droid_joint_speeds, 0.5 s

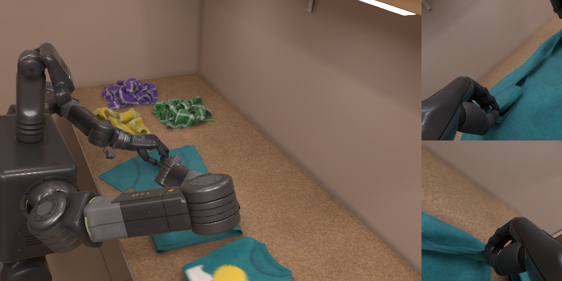R joints -53 141 55 131 45 -83 117, 495 -181 51, 24 -9 -97, 92 -30 26, 0, tips 16 44 122, 21 57 125, 4 57 124, -12 53 122, -28 55 109. L joints 70 67 -81 144 5 -60 77, 449 150 32, 47 -17 -87, -82 29 -50, 0, tips 16 -44 122, 22 -57 125, 4 -56 124, -12 -52 121, -28 -55 109. Torso joints 183. Base. Camera -27 -919 844, 45 72 -52, 87 -50 6

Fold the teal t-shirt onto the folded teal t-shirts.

[0.10, -0.23, -0.07, -0.17, -0.03, 0.36, -0.38, 1.00, 0.000, 0.000, 0.000, 0.000, 0.000, 0.000, 0.000, 0.000, 0.000, 0.000, 0.000, 0.000, 0.000, 0.000, 0.000, 0.00, 0.00, 0.00, 0.00, 0.00, 0.00, 0.00, 1.00, 0.000, 0.000, 0.000, 0.000, 0.000, 0.000, 0.000, 0.000, 0.000, 0.000, 0.000, 0.000, 0.000, 0.000, 0.000, 0.000, 0.000, 0.000, 0.000]
